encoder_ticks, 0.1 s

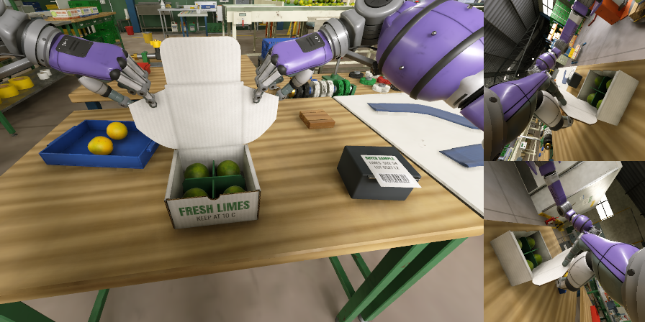R joints 124 41 -65 67 132 -79 -91, 618 -119 199, 34 44 -83, -40 87 30, 16, tips 15 25 124, 15 68 125, 7 43 75, -10 40 66. L joints 117 37 -50 66 121 -86 -87, 618 122 202, 33 -44 -83, 40 87 -30, 15, tips 15 -26 124, 15 -68 125, 6 -43 75, -10 -40 66. Torso joints 269. Base. Head -8 38. Camera 212 -12 364, 78 -11 -62, -14 -99 0
3457,2510,1308,2810,3550,1144,1009,16,15,25,124,15,68,125,7,43,75,-10,40,66,3382,2469,1479,2801,3429,1070,1057,15,15,-26,124,15,-68,125,6,-43,75,-10,-40,66,269,0,0,2048,1957,2480

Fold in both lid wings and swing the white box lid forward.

3452,2561,1294,2921,3508,1248,1141,15,15,26,124,15,68,125,6,43,75,-10,40,66,3362,2517,1475,2911,3391,1164,1190,15,15,-26,124,15,-68,125,6,-43,75,-10,-40,66,269,0,0,2048,1956,2481
